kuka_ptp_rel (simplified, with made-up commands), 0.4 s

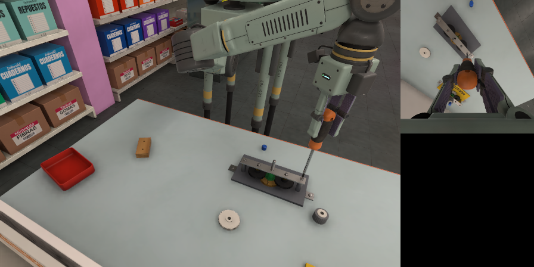R joints -11 112 -70 79 -70 113 -139, 530 425 219, 0 0 -100, -84 55 0, 30. Torso joints 598. Base. Camera 1002 440 520, -64 -45 -63, -57 82 0

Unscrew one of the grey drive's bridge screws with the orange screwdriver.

PTP_REL {A1 1.27, A2 4.30, A3 -4.96, A4 -0.11, A5 4.82, A6 -4.37, A7 48.43}
GRIP(0.2)
